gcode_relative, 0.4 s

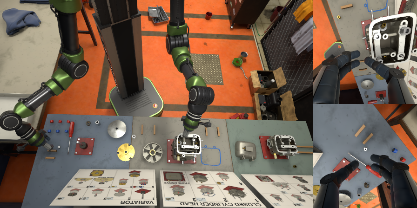R 323 -618 131, 0 0 -100, -94 -33 0, 25, tips 0 -22 145, 12 20 147, -12 20 147. L 614 19 250, 0 0 -100, 69 -72 0, 9, tips 0 8 141, 12 -18 146, -12 -18 146. Base. Camera 740 -254 1080, -34 23 -91, 48 88 4

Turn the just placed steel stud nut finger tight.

T1 G91 G1 X0.5 Y-0.6 Z-0.6 A0.0 B0.0 C0.0 S26.2
T2 G91 G1 X10.1 Y-3.3 Z-0.1 A0.0 B0.0 C0.0 S20.3
T2 M100 (thumb) 0.0 13.1 4.3
M100 (base) 0.2 0.6 0.0
